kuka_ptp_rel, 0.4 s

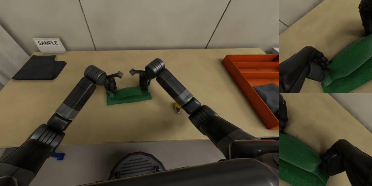R joints 40 16 -37 88 26 -83 34, 534 -94 24, -18 11 -98, 98 8 -17, 7, tips 16 26 125, 23 47 125, 4 49 126, -13 48 122, -28 49 110. L joints 41 18 -41 90 28 -83 38, 524 83 24, -18 -10 -98, -98 9 17, 8, tips 17 -36 123, 21 -58 125, 4 -59 125, -13 -55 122, -28 -56 109. Torso joints 305. Base. Head -8 52. Camera 81 -10 586, 58 -9 -81, -14 -99 0

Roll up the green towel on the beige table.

R: PTP_REL {A1 -5.86, A2 3.26, A3 -0.78, A4 10.23, A5 -9.01, A6 6.92, A7 3.52}
R: GRIP(0.4)
L: PTP_REL {A1 -5.36, A2 3.24, A3 -1.06, A4 9.74, A5 -10.01, A6 6.52, A7 4.10}
L: GRIP(0.0)
L: SET_index({index_x -0.5, index_y 1.0, index_z 0.2})
